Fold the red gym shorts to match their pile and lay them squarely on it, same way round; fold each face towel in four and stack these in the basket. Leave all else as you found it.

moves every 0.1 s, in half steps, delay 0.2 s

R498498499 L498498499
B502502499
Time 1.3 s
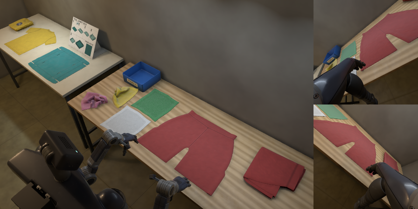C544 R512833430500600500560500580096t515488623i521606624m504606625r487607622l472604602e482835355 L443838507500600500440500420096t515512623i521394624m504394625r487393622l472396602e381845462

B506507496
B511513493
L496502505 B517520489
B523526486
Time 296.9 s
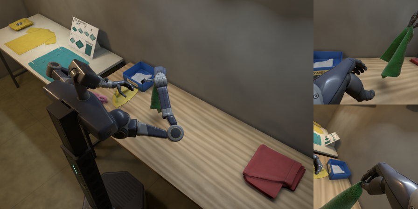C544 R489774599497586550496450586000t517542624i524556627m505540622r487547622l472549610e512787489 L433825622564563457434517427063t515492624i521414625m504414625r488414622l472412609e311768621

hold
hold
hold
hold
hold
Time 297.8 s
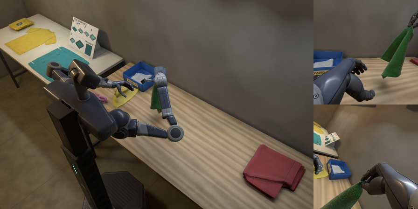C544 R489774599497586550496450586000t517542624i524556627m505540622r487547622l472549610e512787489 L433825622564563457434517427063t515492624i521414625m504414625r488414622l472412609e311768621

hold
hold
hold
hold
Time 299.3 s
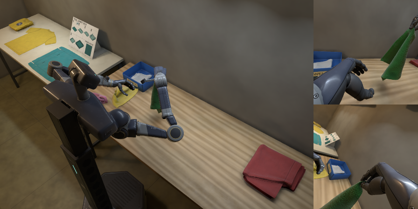C544 R489774599497586550495450586000t517542624i524556627m505540622r487547622l472549610e512787489 L437822624565561454434515427044t515483624i521424625m504423625r488423622l472423609e317764626

L561478521483500494500t500500501i500503500m500504500
L563482515485502493500t500497500i500504500m500505500e563500530
L566488510485500493500i500499500m501500500e559516529
L565494503485500495500t501486497i500506499m500502499e557518525
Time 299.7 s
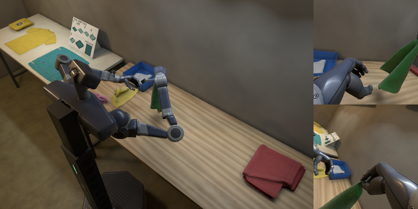C544 R489774599497586550496450586000t517542624i524556627m505540622r487547622l472549610e512787489 L450817629566553447433509426036t515479624i521428625m504428625r488429622l472427609e331760633

L562500495486500496500t500498500i500501500m500501500e554522522
L558502489489500495500t500495499i500503500m500502500
L553504484491500496500t499505502i500498501
L545504483492498499500t500504501
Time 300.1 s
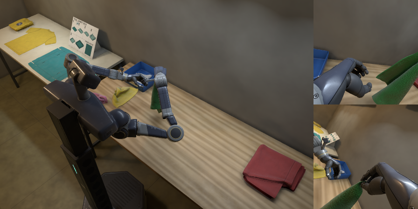C544 R489774599497587550496450586000t517542624i524556627m505540622r487547622l472549610e512787489 L465816630567544441433503426026t515472623i521431625m504430625r488429622l472427609e344765637

L535504485492498499500
L520502489
hold
hold
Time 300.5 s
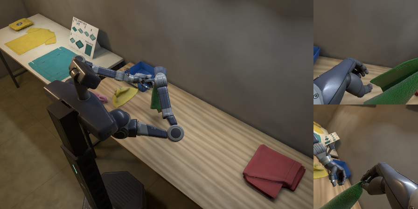C544 R489774599497586550496450586000t517542624i524556627m505540622r487547622l472549610e512787489 L475817626568539438433500426031t515476624i521430625m504430625r488429622l472427609e350770639

hold
hold
hold
hold
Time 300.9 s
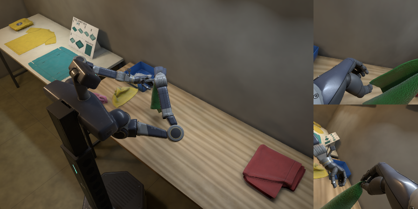C544 R489774599497586550495450586000t517542624i524556627m505540622r487547622l472549610e512787489 L475817626568539438433500426032t515477624i521430626m504430625r488429622l472427609e350770639

hold
hold
hold
hold
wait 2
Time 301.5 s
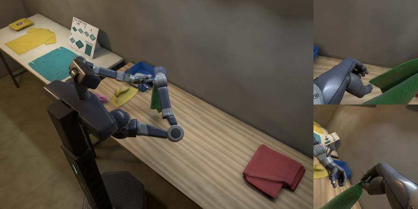C544 R489774599497586550496450586000t517542624i524556627m505540622r487547622l472549610e512787489 L475817626568539438433500426032t515477624i521430626m504430625r488429622l472427609e350770639

hold
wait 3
L506504492
L514508484
L521510479
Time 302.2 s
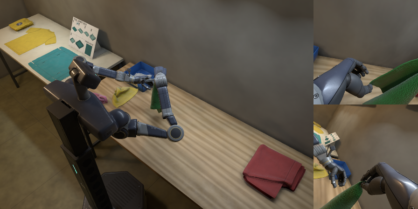C544 R489774599497586550496450586000t517542624i524556627m505540622r487547622l472549610e512787489 L475818626568539438433500426032t515477624i521430626m504430625r488429622l472427609e350771639

L525514474
L526516472
L525514474
L521510477
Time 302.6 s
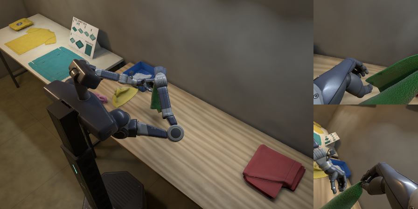C544 R489774599497586550496450586000t517542624i524556627m505540622r487547622l472549610e512787489 L481821621568539438433500426032t515477624i521430626m504430625r488429622l472427609e354780640

L517508481
L509504489
hold
hold
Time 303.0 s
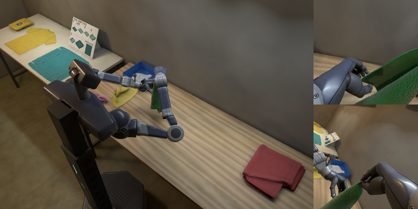C544 R489774599497586550496450586000t517542624i524556627m505540622r487547622l472549610e512787489 L485823617568539438433500426032t515477624i521430626m504430625r488429622l472427609e357787640

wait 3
Lt500495500i500505500m500504500r500506500l500505500
hold
Lt500495500i500506500m500504500r500506500l501505500
Lt500495500i500506500m500504500r500506500l501505500
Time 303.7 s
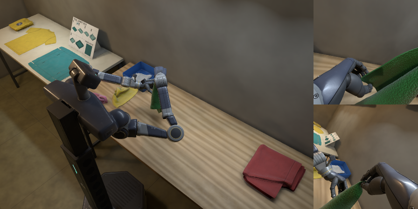C544 R489774599497586550496450586000t517542624i524556627m505540622r487547622l472549610e512787489 L485823617568539438433500426025t515473624i521433626m504433625r488434622l472431609e357787640

Lt500496500i500506500m500504500r500506500l500505500
Lt500496500i500506500m500504500r500506500l500504500
Lt500496500i500506500m500504500r500506499l500504500
Lt500496500i500506500m500504500r500506499l500504500
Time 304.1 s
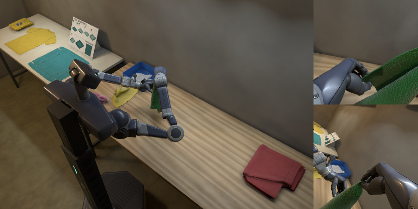C544 R489774599497586550496450586000t517542624i524556627m505540622r487547622l472549610e512787489 L485823617568539438433500426014t515468624i521440626m504437625r488441622l472436609e357787640

Lt500495500i500506500m500504500r500506500l500504500
Lt500495500i500506499m500504500l500504500
Lt499495500i500507499m500504500r500505500l500504500
Lt499495500i500506499m500505500r500505500l500504500
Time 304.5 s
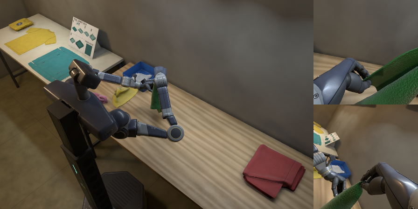C544 R489774599497586550496450586000t517542624i524556627m505540622r487547622l472549610e512787489 L485823617568539438433500426004t516464625i521447626m504442625r488448622l472441609e357787640

Lt500493499i500506498m500505500l500505500
Lt500491499m500505500r500503500l500505500
Lt500496499i499503499m500505500l500505500
Li499502500m500506500l501504500
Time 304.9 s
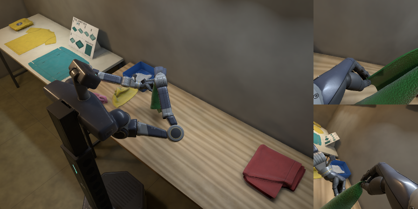C544 R489774599497586550496450586000t517542624i524556627m505540622r487547622l472549610e512787489 L485823617568539438433500426000t515462626i522448626m504447626r488452622l472447609e357787640

Lt500494498i499503499m500502499
Lt502481494i499509497m500504498
Lt503469488i498514494m501506496l500501500
Lt504462482i498518491m501509494
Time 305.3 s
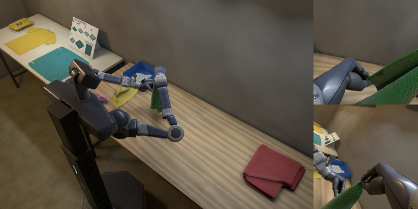C544 R489774599497586550496450586000t517542624i524556627m505540622r487547622l472549610e512787489 L485823617568539438433500426000t515463626i521449626m504449626r488453622l473451609e357787640

hold
hold
Li499520491
hold
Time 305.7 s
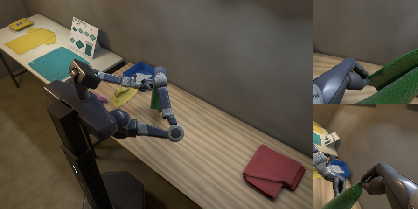C544 R489774599497586550496450586000t517542624i524556627m505540622r487547622l472549610e512787489 L485823617568539438433500426000t514459625i521448626m504448626r488453622l472451609e357787640

hold
hold
hold
hold
hold
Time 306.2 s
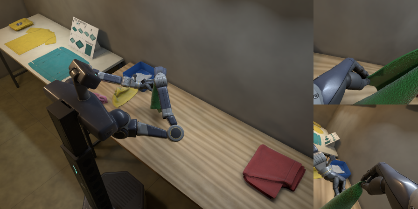C544 R489774599497586550496450586000t517542624i524556627m505540622r487547622l472549610e512787489 L485823617568539438433500426000t514459625i520448626m504448626r488453622l472451609e357787640

hold
Le501510498
Le499516497
Le497520497
Le495524496
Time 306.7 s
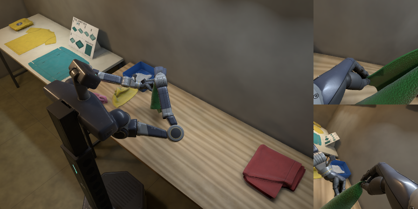C544 R489774599497586550496450586000t517542624i524556627m505540622r487547622l472549610e512787489 L485823617568539438433500426000t514459625i520448626m504448626r488453622l472451609e357789639

Le494532493
Le495550487
Le496562480
Le496570474
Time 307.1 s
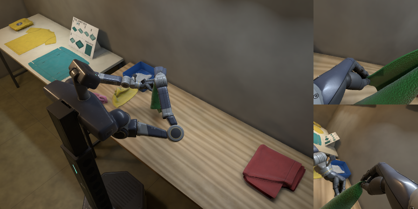C544 R489774599497586550496450586000t517542624i524556627m505540622r487547622l472549610e512787489 L485823617568539438433500426000t514459625i520448626m504448626r488453622l472451609e355798637

Le499576467
Le505578460
Le511576457
Le517572453
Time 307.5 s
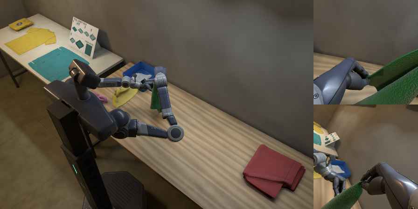C544 R489774599497586550496450586000t517542624i524556627m505540622r487547622l472549610e512787489 L485823617568539438433500426000t514459625i520448626m504448626r488453622l472451609e354814630

Le520568450
R495498498500498500500 L498498499502502501500e518544464
R488498497498496499500 L494496504505506502500e510508493
R482500496496492498500 L490492507509510504500
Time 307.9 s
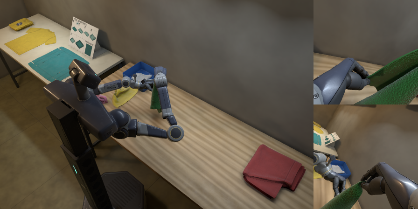C544 R489774599497587550495450586000t517542624i524556627m505540622r487547622l472549610e512787489 L485823617568539438433500426000t514459625i520448626m504448626r488453622l472451609e358828620

R477500497495490498500 L490490509509512504500
R476502496495490498500 L489490510511512505500
R476502496495490498500 L487490510512514508500
R472502494494488499500 L487488510512516508500
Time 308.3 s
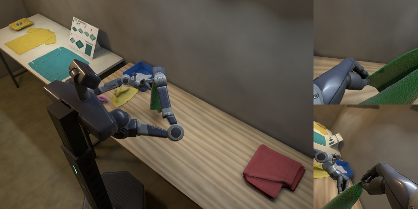C544 R485775598495588547490453587000t517542624i524556627m505540622r487547622l472549610e512786491 L483822619562545436427502431000t514459625i520448626m504448626r488453622l472451609e358824623

R471504496492486499500 L486488511515516507500
R469506495493486497500 L484488511516518507500
R467506496493484497500 L484486512516518509500
R465506495490484498500 L483484514516520509500
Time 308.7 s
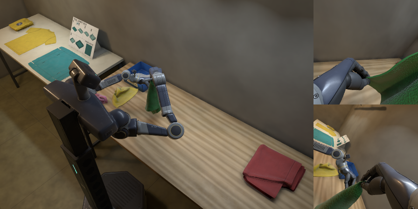C544 R479776597492591542481458588000t517542624i524556627m505540622r487547622l472549610e512785494 L480820621551556434419504441000t514459625i520448626m504448626r488453622l472451609e359818628

R465506495490484498500 L481484513517520510500
R462508496490484498500e501486518 L481484513517522510500
R460510495491482496500 L481484513517522510500
R460512495491482496500 L480482515519522511500
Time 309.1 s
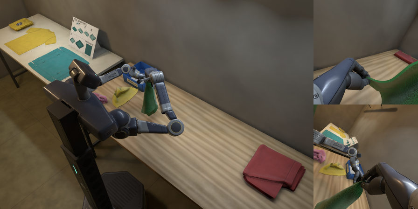C544 R472778596489593534469464588000t517542624i524556627m505540622r487547622l472549610e512783498 L476817625536567436411505455000t514459625i520448626m504448625r488453622l472451609e361810632

R460512497490482498500 L478482514518524513500
R460512497490482498500 L478482514519524511500
R460512497491482496500 L477482516521522507500
R460514497492482494500 L476480515523522503500
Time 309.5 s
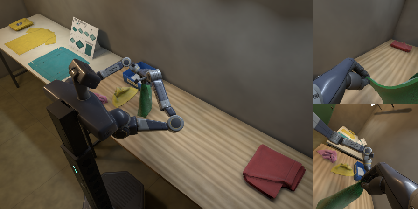C544 R463781596488596525456472585000t517542624i524556627m505540622r487547622l472549610e512781504 L471814628518579441404502472000t514459625i520448626m504448625r488453622l472451609e365801636

R457516498492482494500 L475480513524522500500e501466512
R457516498492482494500 L475480513525522498500
R459516499494482493500 L473480512524522500500
R461518498494484493500e495488526 L473480512522520499500
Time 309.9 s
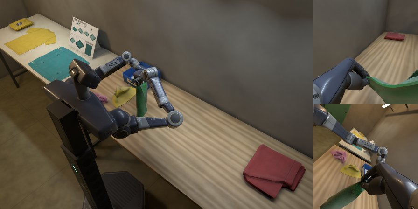C544 R454785595489598517443480580000t517542624i524556627m505540622r487547622l472549610e511780512 L465811633508588454401503489000t514459625i520448626m504448625r488453622l472451609e364795638

R461520498492484494500 L475480513522520499500
R463520499492484494500 L475480511522520499500
R463520499494484493500 L475480511521518498500
R465520500496486494500 L474482508521518498500e490478502
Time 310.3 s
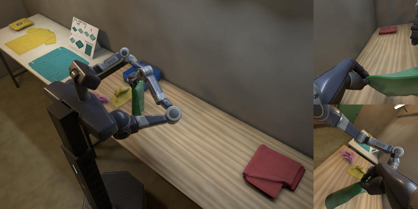C544 R445790595492599509431488572000t517542624i524556627m505540622r487547622l472549610e509777518 L459806637502596471400504508000t514459625i520448626m504448625r488453622l472451609e363791639

R467518501495486496500 L475484506520518500500e490476502
R468520499494486495500 L477486507518516499500
R472520499495488496500 L479486508516516498500
R474516499495490496500 L482484507514514498500
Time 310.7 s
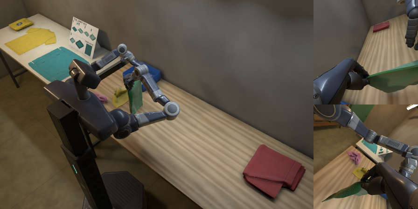C544 R438794595496600505424493565000t517542624i524556627m505540622r487547622l472549610e506777525 L454803639500599484402503520000t514459625i520448626m504448625r488453622l472451609e360786640

R477514498495490496500 L484486506513512499500
R478514499497492497500 L484488506513510501500
R481514498497492497500 L485488504511510500500
R486508498 L490490502507508499500
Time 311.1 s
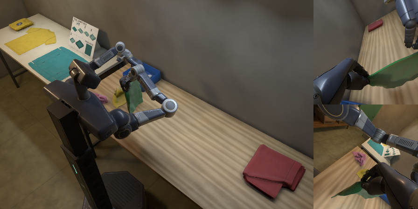C544 R433798596499600501419498559000t517543624i524556627m505540622r487547622l472549610e504777530 L450801642500600495405501530000t514459625i520448626m504448625r488453622l472451609e359784640

R493502497
L499498497
hold
Rt503529485
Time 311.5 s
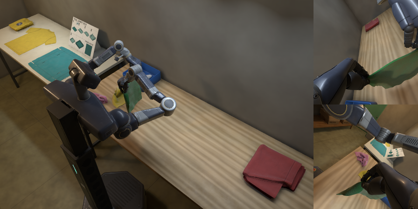C544 R430799596500600500417500556000t516543624i524556627m505541622r487547622l472549610e503777531 L448799643500600500406500535000t514459625i520448626m504448625r488453622l472451609e358784640

hold
hold
hold
hold
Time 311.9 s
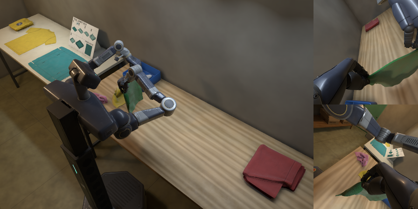C544 R431799596500600500417500556000t516544624i524556627m505541622r487547622l472549610e503777531 L448799643500600500406500535000t514459625i520448626m504448625r488453622l472451609e358784640

hold
hold
hold
hold
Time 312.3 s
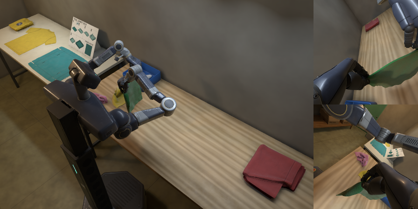C544 R431799596500600500417500556000t516544624i524556627m505541622r487547622l472549610e503777531 L448799643500600500406500535000t514459625i520448626m504448625r488453622l472451609e358784640

hold
hold
hold
hold
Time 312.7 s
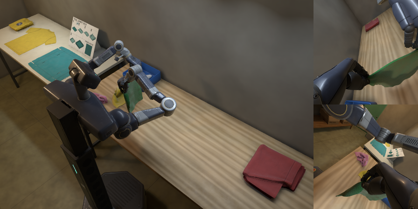C544 R431799596500600500417500556000t516544624i524556627m505541622r487547622l472549610e503777531 L448799643500600499406500535000t514459625i520448626m504448625r488453622l472451609e358784640

hold
hold
hold
hold
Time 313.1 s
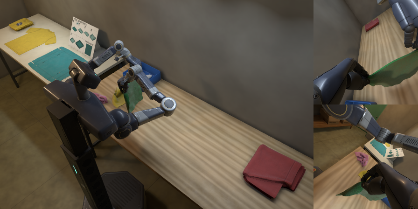C544 R431799596500600500417500556000t516544624i524556627m505541622r487547622l472549610e503777531 L448799643500600499406500535000t514459625i520448626m504448625r488453622l472451609e358784640

hold
hold
hold
hold
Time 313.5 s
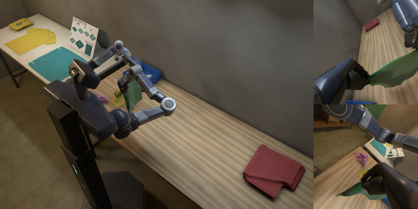C544 R431799596500600500417500556000t516544624i524556627m505541622r487547622l472549610e503777531 L448799643500600499406500535000t514459625i520448626m504448625r488453622l472451609e358784640

hold
hold
hold
hold
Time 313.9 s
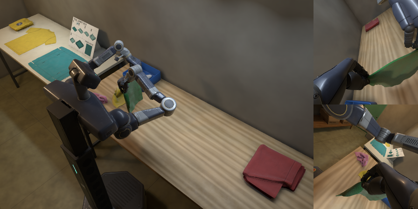C544 R431799596500600500417500556000t516544624i524556627m505541622r487547622l472549610e503777531 L448799643500600499406500535000t514459625i520448626m504448625r488453622l472451609e358784640

R500500496500504500500
R498500495500510500500
R498498495500516500500
R498498495500518500500
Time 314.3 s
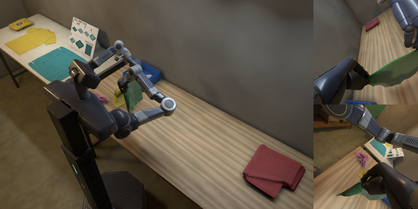C544 R431799596500600500419500558000t516544624i524556627m505541622r487547622l472549610e503776531 L448799643500600499406500535000t514459625i520448626m504448625r488453622l472451609e358784640

R499500493500520500500
R499500493500522500500
R499498493500526500500e505480489
R497498492500528500500
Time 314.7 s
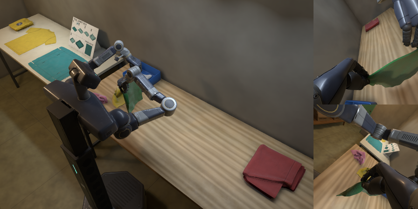C544 R430799595500600501428500569000t516544624i524556627m505541622r487547622l472549610e504774529 L448799643500600499406500535000t514459625i520448626m504448625r488453622l472451609e358784640

R497500492500528500500
R497500492500530500500
R497500492500530500500
R498500490500530500500e498470495
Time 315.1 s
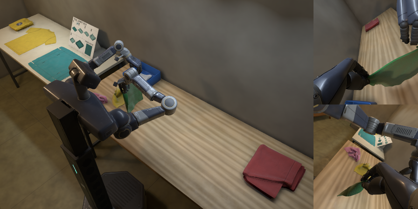C544 R430799594500600501444500583000t515545623i524557627m504541622r487547622l472549610e505769527 L448799643500600499406500535000t514459625i520448626m504448625r488453622l472451609e358784640

R498498490499532502500
R497498492499532502500
R495500491500530500500
R497500492500530500500
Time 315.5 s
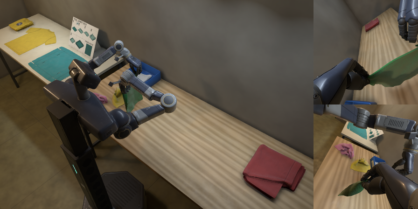C544 R430799593500600500465500594000t515545623i524557627m504541622r487547622l472549610e504763527 L448799643500600499406500535000t514459625i520448626m504448625r488453622l472451609e358784640

R498500490500528500500
R496500489500528500500i495476490e488470508
R495500491498526499500
R497500492498524499500
